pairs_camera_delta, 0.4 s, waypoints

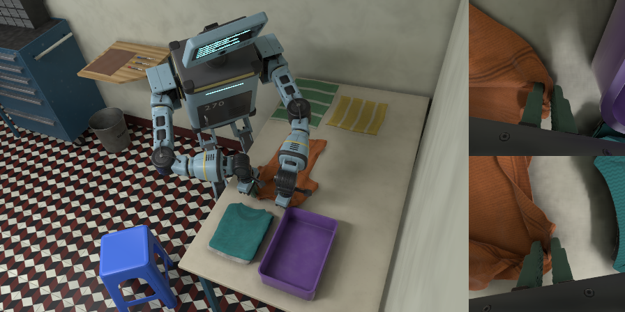R 88 162 1687, 29 61 74, -45 77 -46, 12. L 215 202 1624, 10 55 83, -45 77 -45, 12. Base. Camera 2118, -13 -70 -70

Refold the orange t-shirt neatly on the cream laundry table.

R: position x=-6 y=+4 z=-10 rotation rx=+0.1 ry=+0.1 rz=+0.0 grip=+18 | L: position x=-6 y=+4 z=-10 rotation rx=-1.1 ry=-0.5 rz=+0.6 grip=+18 | base forward=+0 left=+0 turn_left=+0.0
